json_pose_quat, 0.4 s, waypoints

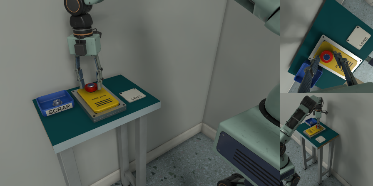R 578 291 60, 0 0 -100, -59 -80 0, 57. Camera -88 455 406, 75 -43 -51, -50 -87 0
{"arm": {"position": [0.578, 0.291, 0.060], "rotation": [0.002, 0.950, -0.313, -0.001], "gripper": 0.057}}

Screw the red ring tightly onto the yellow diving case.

{"arm": {"position": [0.577, 0.290, 0.061], "rotation": [-0.001, 0.992, 0.127, -0.001]}}
